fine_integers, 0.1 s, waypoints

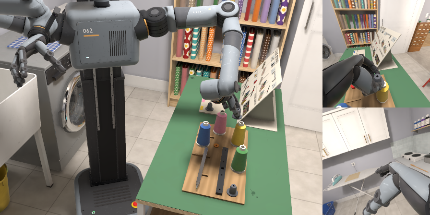R 494 -224 491, 75 37 -55, 52 -84 14, 96, tips 17 -13 122, 29 106 123, 6 107 125, -18 107 121. L 378 498 182, 23 52 -82, 91 -41 0, 18, tips 17 -30 123, 25 -65 124, 6 -63 124, -14 -42 56. Base. Camera 1367 -145 916, -80 25 -54, 27 96 4
49364,-22377,49106,-25191,-8110,-14167,9600,1684,-1270,12193,2905,10595,12350,560,10699,12461,-1797,10678,12108,37824,49807,18218,-22840,-14751,-7152,1756,1679,-3000,12283,2513,-6466,12403,560,-6347,12411,-1353,-4247,5612,0,0,0

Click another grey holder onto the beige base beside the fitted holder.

49338,-22420,49112,-25197,-8105,-14171,9600,1682,-1267,12195,2905,10593,12351,560,10697,12462,-1797,10676,12109,29908,51122,17279,-22411,-15252,-7009,276,1789,-4248,11933,2429,-5838,12227,560,-5775,12134,-1334,-4211,5679,-10,0,1
